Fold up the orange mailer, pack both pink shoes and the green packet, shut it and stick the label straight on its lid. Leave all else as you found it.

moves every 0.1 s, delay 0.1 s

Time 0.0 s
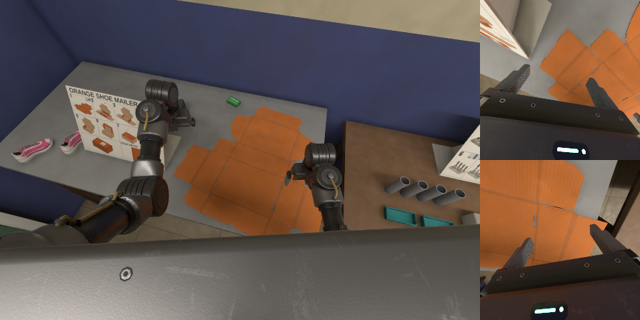C561 R558694332500600500600500505110e562647254 L439668371500600500600500505110e437628295

hold
R499499501
R498497506502500499500
R494492515505500498500
R490487525508500497500
R485482534511499497500
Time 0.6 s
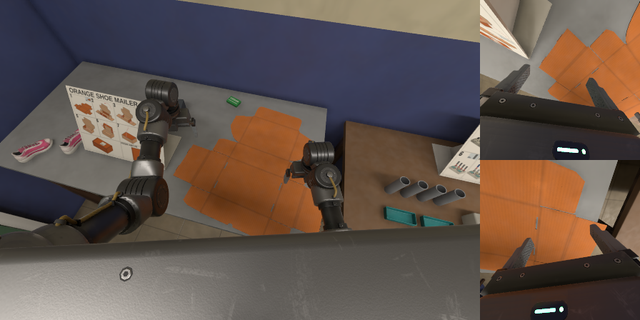C561 R557693335501600504600498505110e563646256 L439669371500600500600500505110e437628295

R479477540514499497500
R474472544517499497500
R468467546519498499500
R462465543520497500500
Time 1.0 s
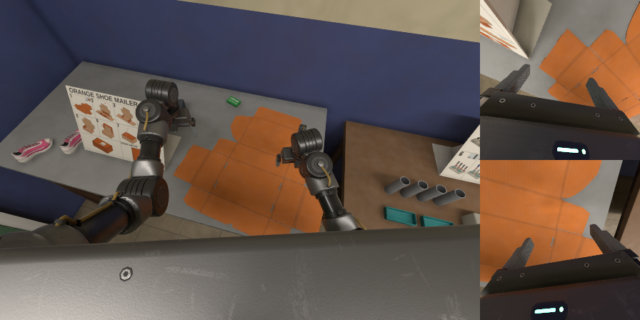C561 R547681354507596527600492505110e570643269 L439669371500600500600500505110e437628295

R457465539520497502500
R454467532519496504500e516485535
R454471523518494506500e520481536
R456479513515492507500e523478535
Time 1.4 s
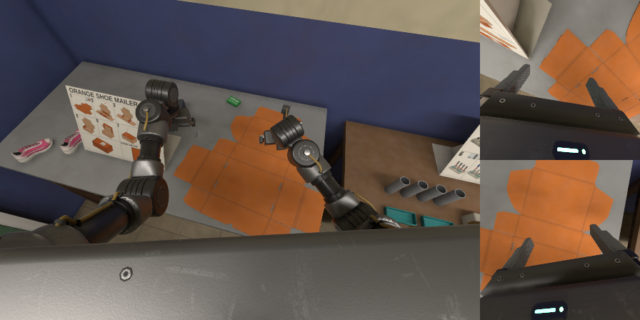C561 R531668369504586551599492507110e575639281 L439669371500600500600500505110e437628295

R460488504511492508500e522476533
R469498495506492508500e522475531
R480507488502493507500e524473528
R492516483498495506500e524472525
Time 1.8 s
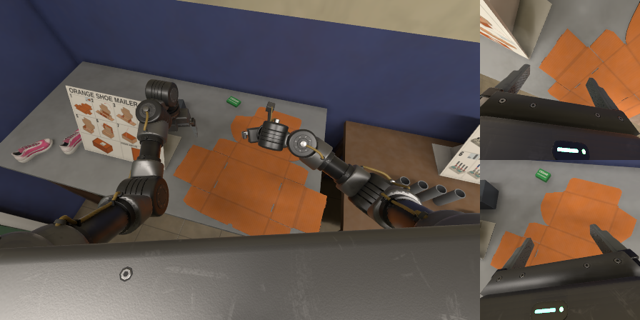C561 R514663371489576564599500517110e585628296 L439669371500600500600500505110e437628295

R505523479495496504500e524471522
R517528477492498502500e524471520
R527529477490501501500e522472517
R535527478489503499500e520473513
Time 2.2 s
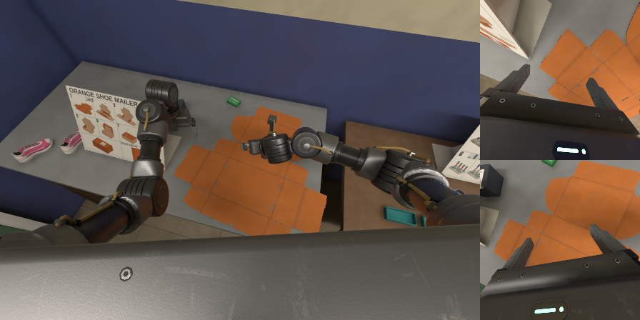C561 R515672363482578560597506522110e596615306 L439669371500600500600500505110e437628295

R540525479488505498500e518475511
R540521481489506497500e516477509
R538517483491506497500e513481507
R533513486493506497500e511484505
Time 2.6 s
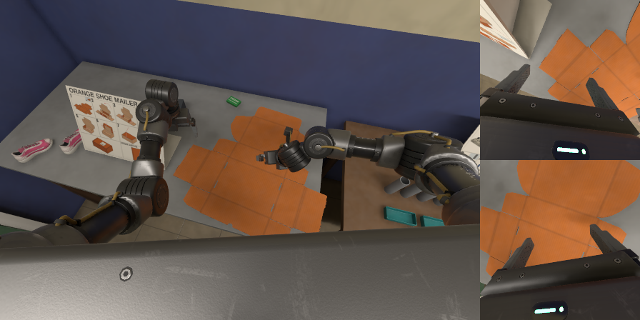C561 R531683354487587548599507514110e604605311 L439669371500600500600500505110e437628295

R526509490494505497500e507489503
R517505494496503498500e504493502
R508503497498502499500e502496502
hold
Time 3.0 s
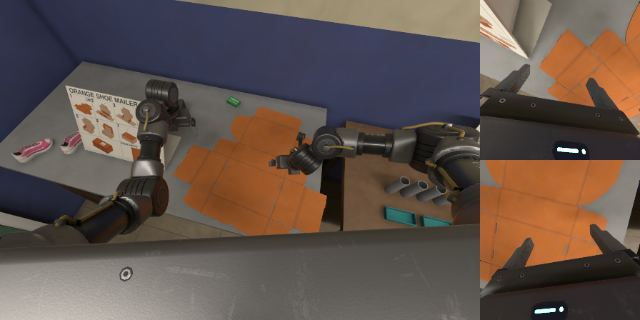C561 R543687349494591541600504506110e608599312 L439669371500600500600500505110e437628295

hold
hold
hold
L501499501
L503498504502501501500
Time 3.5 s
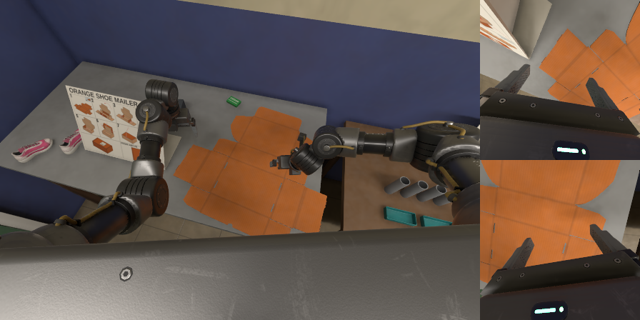C561 R544687349494591540600504505110e608599313 L439669371500600500600500505110e437628295

L507497509504501503500
L510496513505502504500
L514495517507503504500
L518495520509503505500
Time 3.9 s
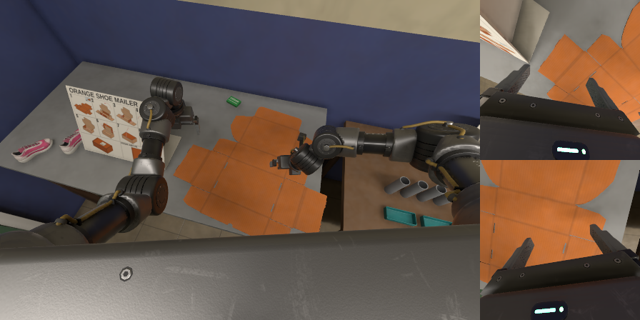C561 R544687349494591540600504505110e608599313 L442667374496600505600503503110e436627296

L522494522511504506500
L525492524512505506500
L528493525513505506500
L530495524514506505500
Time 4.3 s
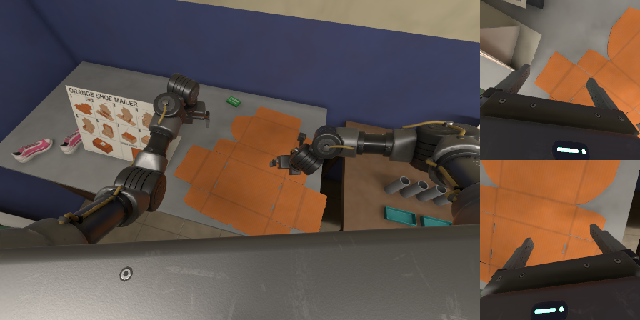C561 R543687349494591540600504505110e608599313 L451665384489597520599512498110e435624300

L533497522515507505500
L534499519516509504500e494491510
L533503516515510504500e492490511
L530508512513510503500e493490510
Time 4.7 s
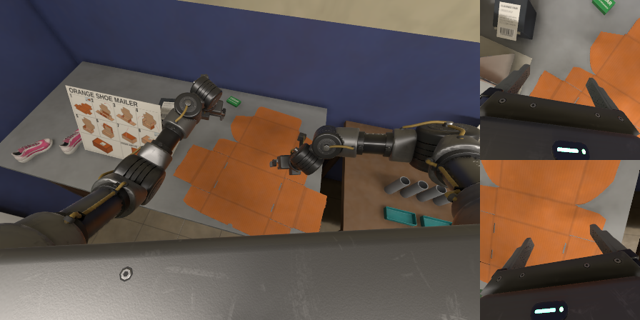C561 R543687349494591540600504505110e608599313 L467664394484588545597522491110e433619305

L528512509512510502500e494490509
L527514507512511500500e492489509
L530513504511512496500e491488511
L531512501509512492500e490486512
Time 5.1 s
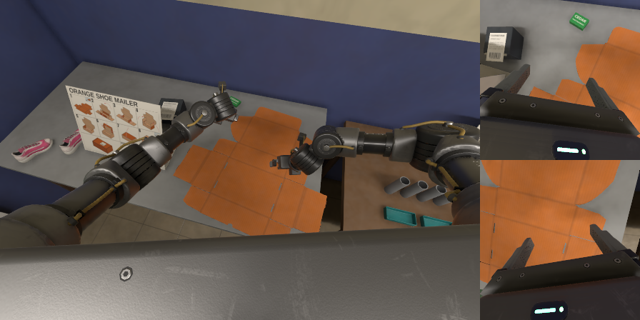C561 R543687349494591540600504505110e608599313 L479669398491577563594527481110e430614310

L527515495505512490500e490485512
L520519490500511490500e490485511
L511523486497510491500e490486510
L503525483494508493500e490487509
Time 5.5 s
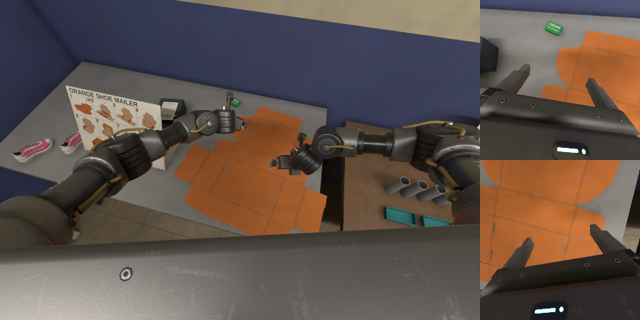C561 R543687349494591540600504505110e608599313 L490676396511574567593516466110e426608315

L496524482492506494500e490488508
L491523483491504496500e492487508
L488520485492502497500e494489507
L487518487492501498500e494491504
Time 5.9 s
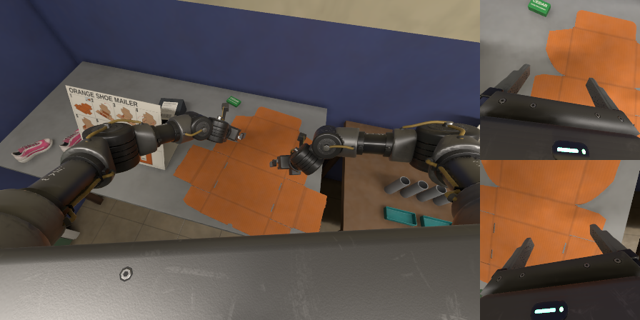C561 R543687349494591540600504505110e608599313 L488685389521578558591506459110e423604317

L488514489493501499500e495494503
L490509492495501500500e496494503
L494505495e498496502
L497502498499500500500
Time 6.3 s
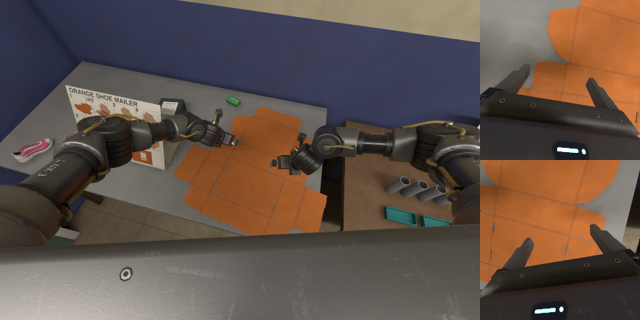C561 R543687349494591540600504505110e608599313 L483691384524583550590500457110e421601319

hold
hold
R506511478494501499490 L486507482493500503490
R512522457488503499500 L471515465485499507500
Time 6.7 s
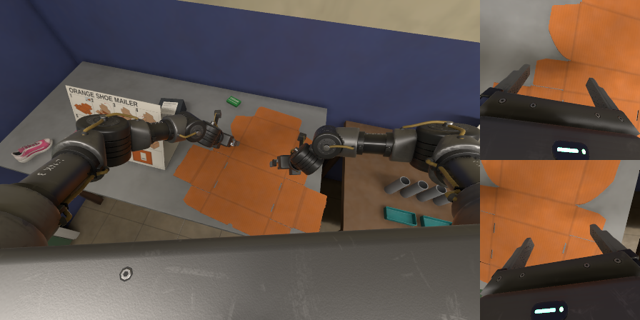C561 R543687349494591540600504505110e608599313 L482692384524584549590500457110e421600319

R514526448487504499500e505512488 L465518458482499508500
R514527449486504499500 L465518457482499508500
R513532454486503498500 L468524461482499508500e501502498
R511536462486503498500 L473530467482499508500e516506499
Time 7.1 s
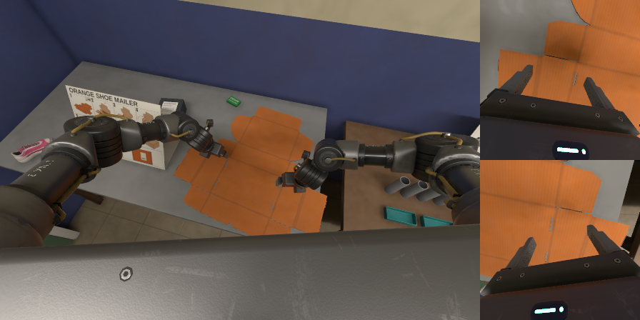C561 R549697329497597523600503500100e610604308 L469699368514595529591499458100e415601318

R507532476487503499500 L483530478483499508500
R503524490488503499500 L492525489484499508500
R501518496491502499500 L498518496489500506500
R500514499 L500513498495500503500
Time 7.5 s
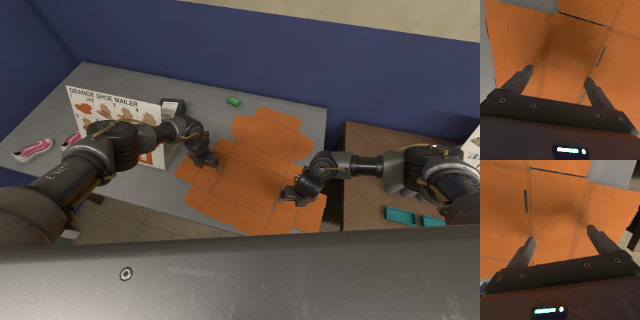C561 R552711318500600504600500495100e606610305 L461711358503600504592499460100e429604318

R501509501499499500500 L499508497499499501500
R502504504500497500500 L498505493500496500500
R505504510500493500500 L496505485500492500500
R509504518500488500500 L495505477499489500500e464504498
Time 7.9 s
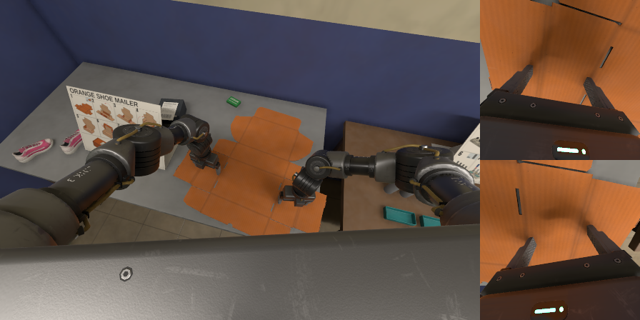C561 R553714319500600500600500497100e604611307 L461714357500600500593500463100e433606317

R512504524501486500500 L495505472499486500500
R511504525501485500500 L496505469499485500500
R509504526500484500500 L498505467499485500500
R508504525500484500500e492492512 L499505467499485500500
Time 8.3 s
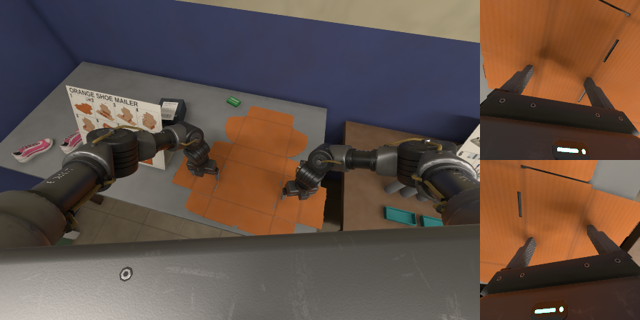C561 R556714326500600500599500515100e604608309 L459714347500600500598500480100e422608315

R506504523501487500500 L500505474499487500500
R504504518501491500500 L501505482499490500500
R502504511500494500500 L501504486499494500500
hold
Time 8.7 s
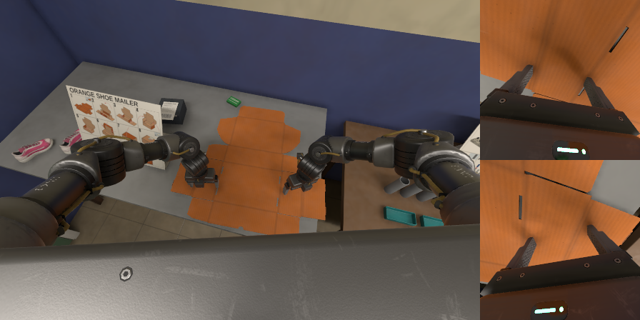C561 R559714334500600500595500533100e602605313 L459714337500600500600500498100e414611311

hold
R500504502
hold
R501504505 L502504493
R502504510 L504505482
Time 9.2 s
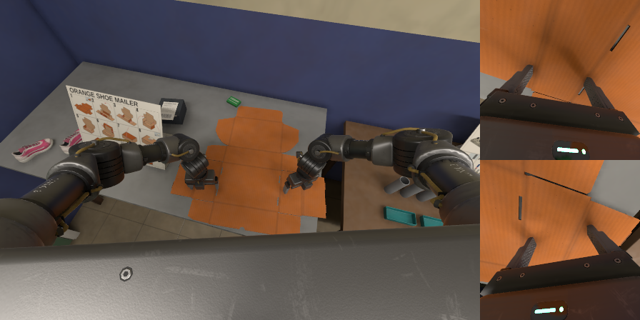C561 R559714335500600500594500535100e601605314 L459714335500600500600500501100e413612310

R503504515 L506505472
R503504518 L508505465e493508491
R503504518 L508505466
R503504516 L507505470
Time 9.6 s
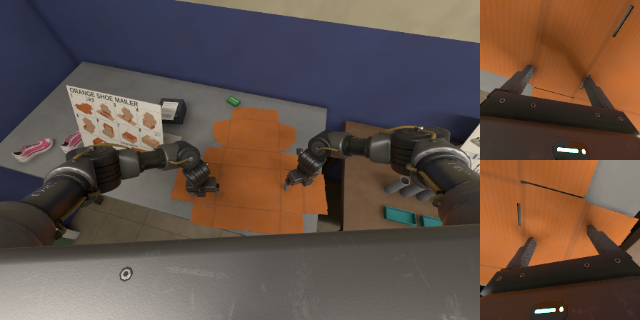C561 R560714339500600500594500535100e599604315 L461714326500600500600500501100e411614308

R503504512 L506505477
L503505487
hold
hold
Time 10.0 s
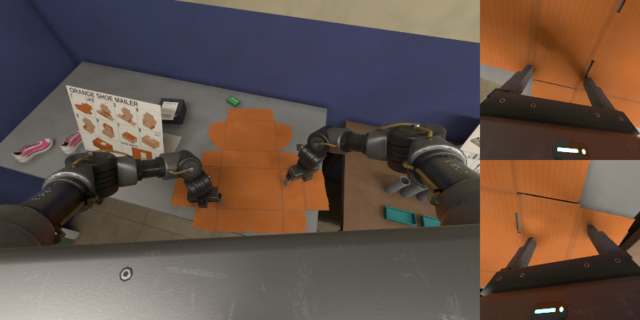C561 R561714343500600500594500535100e598604316 L463714317500600501600500501100e409616305

R498489492 L500497497
R496476479501501500500 L500489496
R494478464502506501500e527493489 L500483497502501499500
R492490452504511502500e525502482 L500483493504501498500
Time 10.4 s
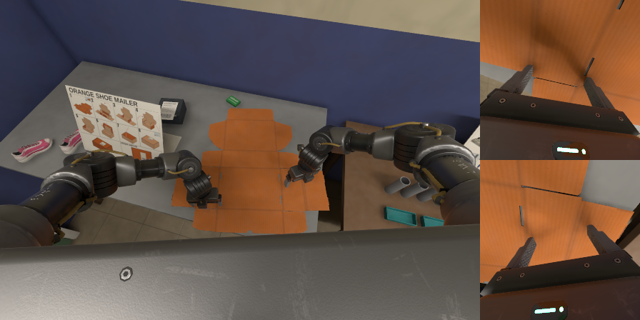C561 R560709338500600500594500535100e602602314 L463712315500600499600500501100e408616304

R490498446504513503500e522510477 L499488488505501498500
R490500446504513503500e518513476 L498494485505501498500
R491501448504512503500 L498499484505501499500
R491504452504512503500 L498503484504501499500
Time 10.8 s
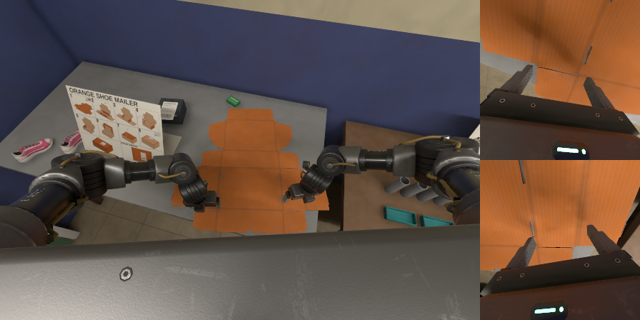C561 R556707318497600506598502517100e611605306 L463707312503600506600497499100e402615303

R494511468504513503500 L499510487504501498500
R497516485504512502500 L500516492504501498500
R499517496503507501500 L499517497503501499500e496505493
R500514500 L499514499e499502497
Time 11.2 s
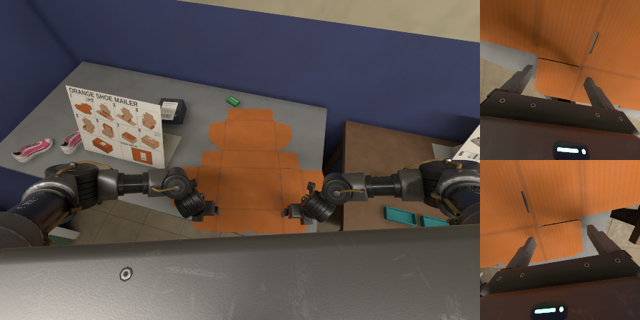C561 R553711303495599513600505499100e615612296 L462711306505599512600495497100e398618298

R500508501 L500507501
L500503500
hold
hold
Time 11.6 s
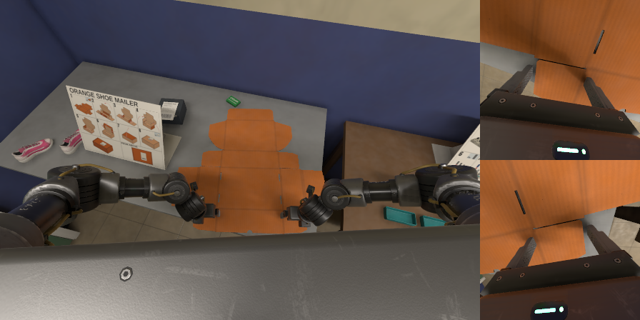C561 R553714303496599515600504497100e614614295 L462714306505599514600496497100e399619297

R495502500 L505502500
R491501500 L508501499
R490499500 L509499499
R493496500 L506496499
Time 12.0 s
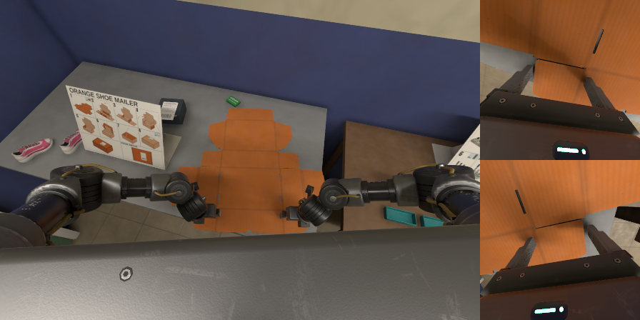C561 R552714303497599515600503497101e613614295 L463714306504599514600497497101e401620297

R496490500e502494505 L504489500
R494483501 L505483500
R491477501 L508478500
R490477501 L509477499
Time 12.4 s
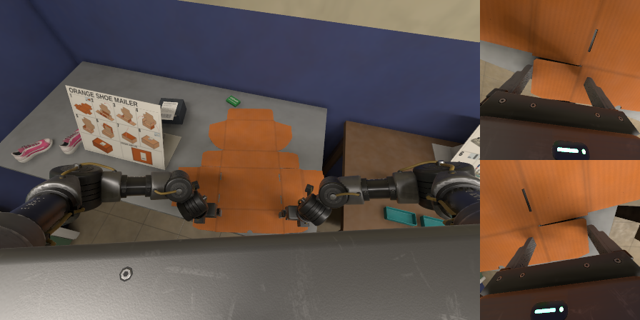C561 R551710303497599514600504497101e613613296 L464710305504599514600496497101e400619298

R497492501 L503492500
R506510501 L494510501
R508521500 L492521500e491502492
R505522499 L494522500e496503494
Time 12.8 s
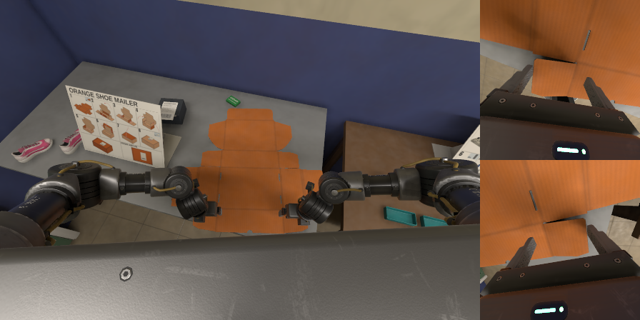C561 R551707303496599514600505497100e614612296 L464707305505599513600495497100e400618298

R499514500 L500514500
R495504500 L505503500
R493491501 L507491500
R493480500 L507481500
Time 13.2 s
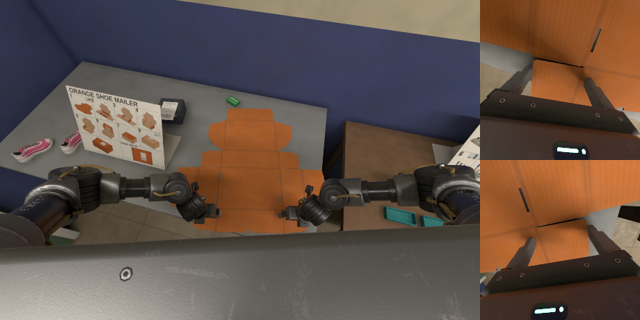C561 R551713303496599514600505497100e613614295 L463713305505599513600495497101e400620297

R488471498500496502500e500491510 L512472498500504498500
R482468497500491504500e499489513 L518467496501509496500
R476467495501487506500e498491512 L525466494501513494500
R472470494502484507484e498493509 L528470493501516493484
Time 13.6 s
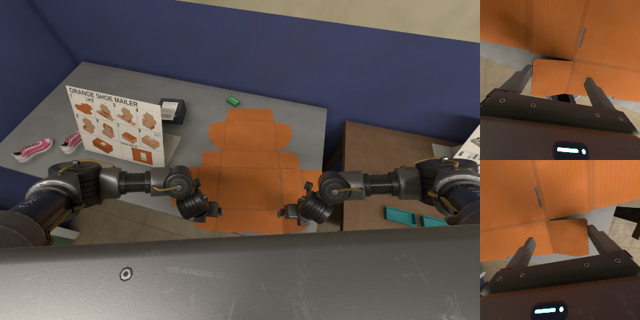C561 R548703302493599514600506503101e613611298 L467703305507599514599494491101e401617300

R476479496502486507500 L524479494502514493500
R481487498502489507500 L518487496502511493500
R485491498502490506500 L514491496501510493500
R484492497502491506483 L516493497501509493483
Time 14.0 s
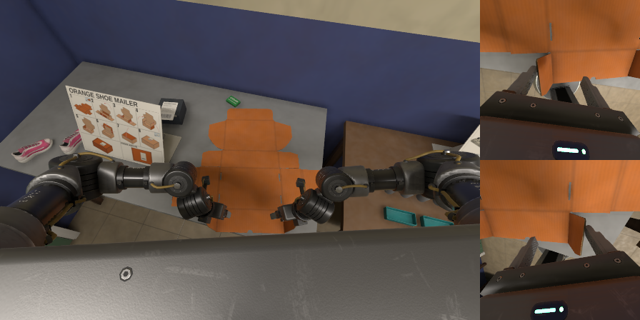C561 R537693300480597515595516525085e614609300 L477693302521597513594484470085e400615302

R477497500502495509500 L522497498501505491500
R472503503501499513479 L528503501500502488479e495508489
R473511504500500513500 L528511502500500487500e494511486
R477518504501500512479 L524518503500500488479
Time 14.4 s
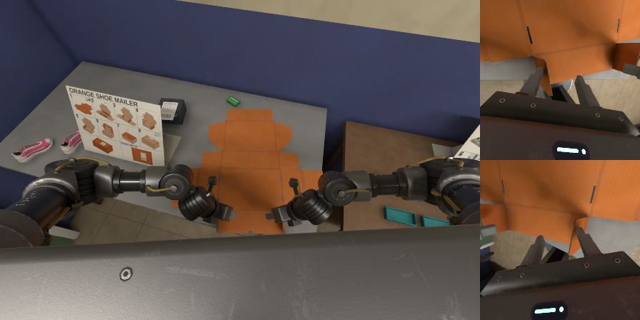C561 R528692300467593515591527531055e615611296 L486692301533593512589473463055e399617300

R482526504501500510500 L517526503500500491500
R487530504500500506493e491515490 L512530503500500493493
R492529502500500503500e489512495 L507530502
R497524501 L503525501
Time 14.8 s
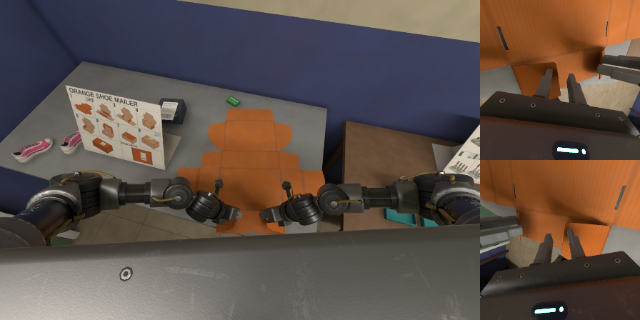C561 R520702302455588515587539531030e613617291 L495702303546588512584461463030e400623293

R500514500
R501501500 L500501499
R504485500500500498500 L496485500501500502500
R508472500500500496515 L492472500500500504515
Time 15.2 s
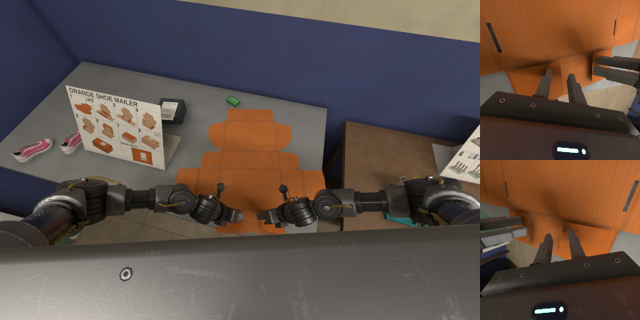C561 R519708302454588515586540532030e611619290 L495707303546588512584460463030e401624292

R514464499500500495500 L486464500500500505500e490483516
R517464497500500494500 L482464499500500506500e491481518
R512477498 L488477499
R504491500500500498500 L496492500500500502500
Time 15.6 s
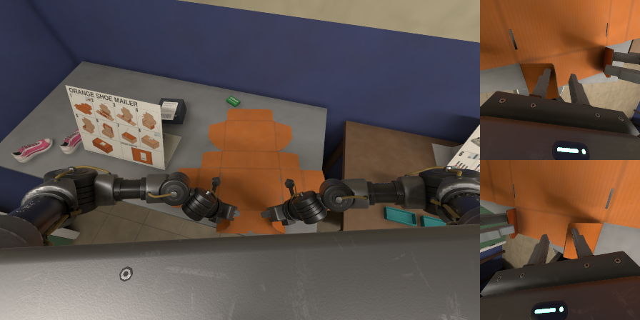C561 R525694302460590515589534532045e616613293 L490694303541590513587466463044e398619297

R500499500
hold
hold
hold
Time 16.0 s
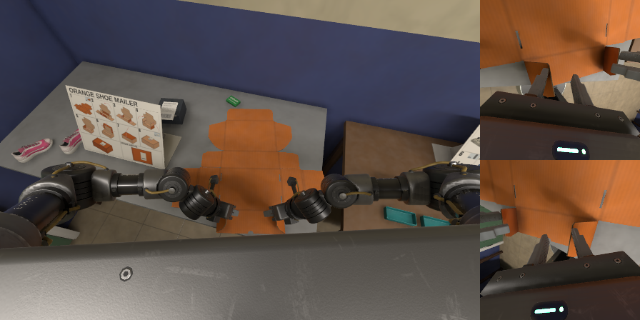C561 R526692302462591515589532532045e616612294 L489692303539591513587468463045e398618298

R520490505499503498540 L480489506499496503540
R541481512498506495540e524471505 L460480513499493506540
R552484517498508493540e527466503 L450484519499492507540
R553493518498508493537e526471497 L448494521498493507540
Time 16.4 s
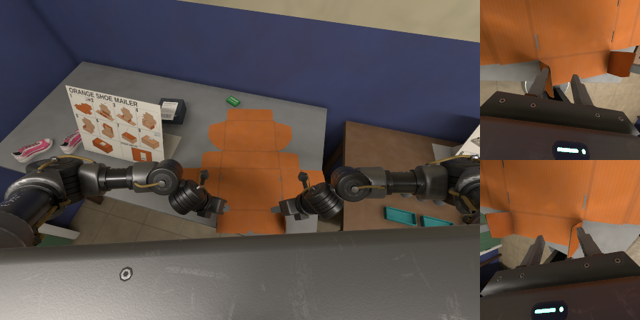C561 R537687305467593516592528526070e621606295 L478687306533593514591472469045e393613299

R553502520498507493500 L448503523498493506540
R552508522498507493500 L451509525498492507540
R547516526498507493500 L456517528498492507540e486489498
R543523530498507493500 L461523531499492507537e494493500
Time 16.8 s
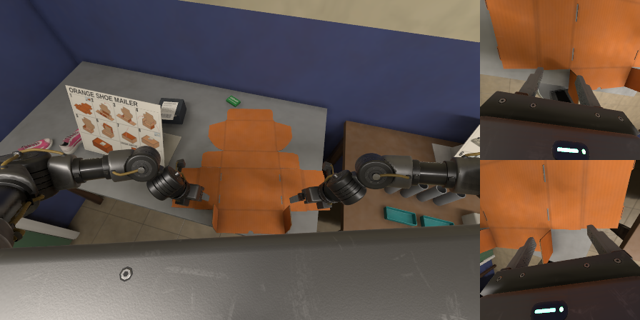C561 R560689314478596516597519515100e631595293 L457689317523596514596480481070e382605299

R538528533498508493500 L464529533499492507500e501499502
R533531533498508494500 L468532533498493507500
R528537528498507494500 L474536529498493507500
R523539522499506493500 L479538522499493506500
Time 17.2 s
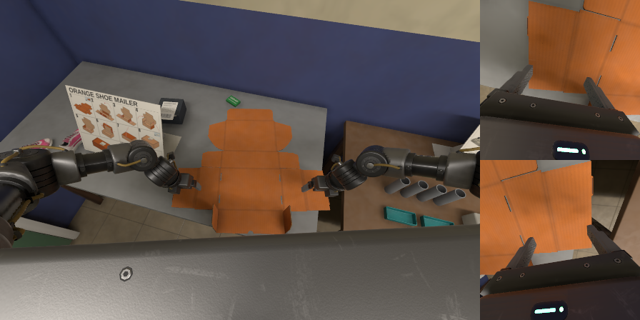C561 R577704329490599514600509502100e628597295 L441704332510599513599491493100e384606300

R513531512499504495500e482515508 L488531511500495504500
R503520503e488509505 L497520504
R495509500 L505510500
R490503499501500500500 L509502499
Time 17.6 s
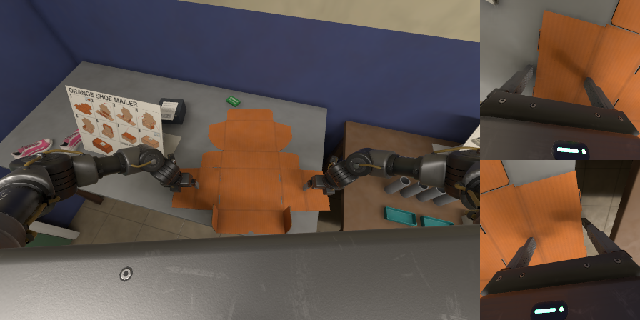C561 R579714332495599514600505498100e622603297 L438714336505599514600495498101e389610300

R493499500 L508499499
R497497501 L506496499
R497491501 L505490500
R496484500 L506484500
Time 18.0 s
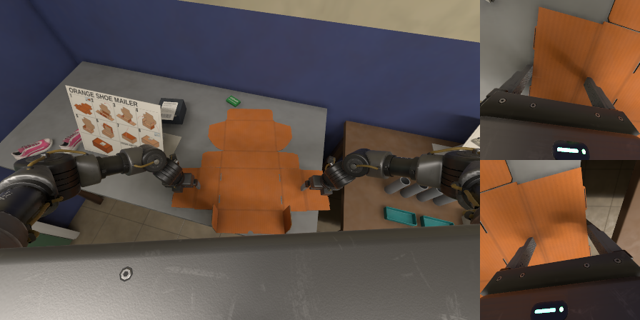C561 R578713332496599514600504498101e622603297 L439713335504599514600496498101e390610300

R492477500 L508477500
R488473500 L512473499e497488508
R482471500 L519470500
R475471501 L526470500
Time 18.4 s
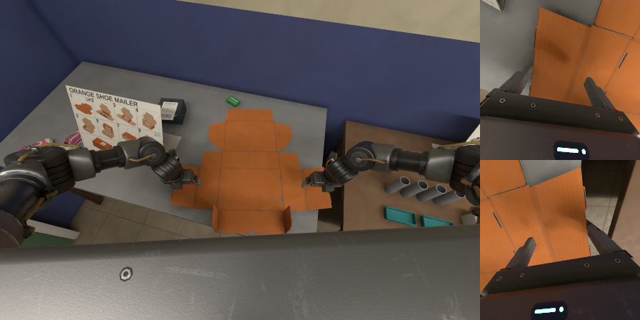C561 R575702332497599514600504498101e624598299 L443702335504599514600496498101e388606304

R464474501e488495517 L536473500
R455479502e478500522 L545479499
R446490502e468509523 L554490499
R448501502e468514518 L552501499
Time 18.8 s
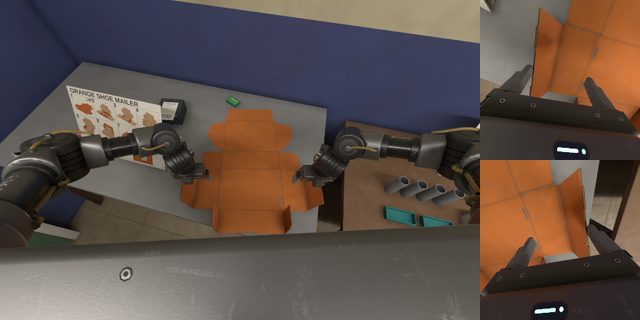C561 R562692333498599514600502498101e619597307 L456692336502599514600498498101e396604310

R484505501e495505501 L517504500
R526499501 L475504501
R546499499 L452505501
R543501501 L454507503
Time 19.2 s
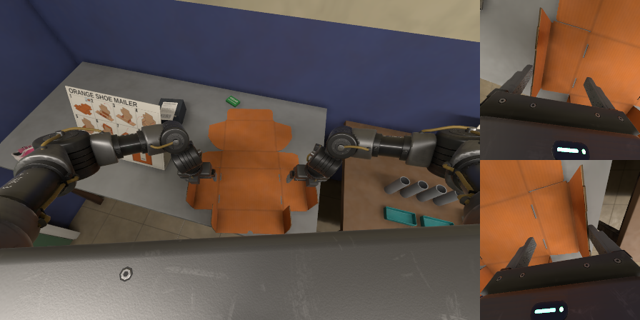C561 R560693333496599514600504498100e615598308 L456692335503599513600497498100e400604311

R523498520501500501500 L476501520502500497500e481491496
R501495540503500500500 L502495540503500499500
R484497549503500500500 L520496548503500500500
R476502548503500500500e468502526 L528500546503500500500
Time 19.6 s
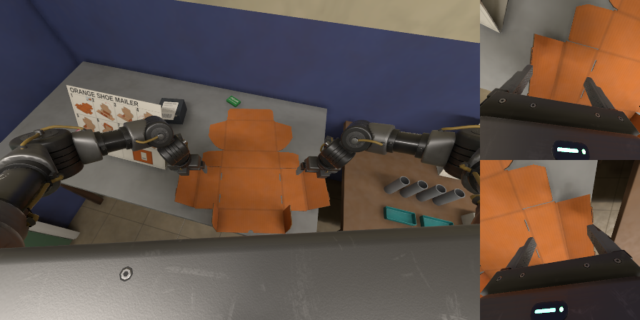C561 R568692344495598517600505498100e622594305 L450692347505599516600495498100e393601310

R472507544503500500500e464505525 L529506542503500499500
R473513538504501500500e462510520 L527514537504500499500
R480528526504501500500e467517510 L519529526504500500500
R489540515504500500500 L512540515504500500500
